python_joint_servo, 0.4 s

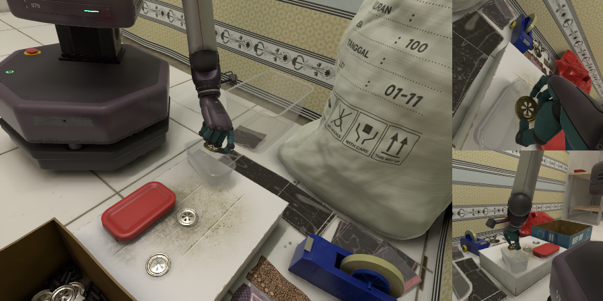R joints -61 70 9 102 63 -42 -41, 313 384 178, 14 -21 -97, 84 53 0, 29, tips 16 17 107, 16 77 107, 6 45 63, -10 42 56, -22 42 51. Torso joints 191. Camera 883 291 641, -76 18 -63, 13 98 12
arm.servo_j([-1.059, 1.223, 0.161, 1.780, 1.095, -0.740, -0.717])
arm.gripper.move(0.029)
arm.move_thumb(0.016, 0.017, 0.107)
arm.move_index(0.016, 0.077, 0.107)
arm.move_middle(0.006, 0.045, 0.063)
arm.move_ring(-0.010, 0.042, 0.056)
arm.move_little(-0.022, 0.042, 0.051)
torso.move(0.191)

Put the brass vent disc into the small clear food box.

arm.servo_j([-1.069, 1.240, 0.164, 1.774, 1.096, -0.750, -0.711])
arm.gripper.move(0.013)
arm.move_thumb(0.016, 0.021, 0.106)
arm.move_index(0.017, 0.071, 0.106)
arm.move_ring(-0.011, 0.042, 0.056)
arm.move_little(-0.021, 0.042, 0.051)
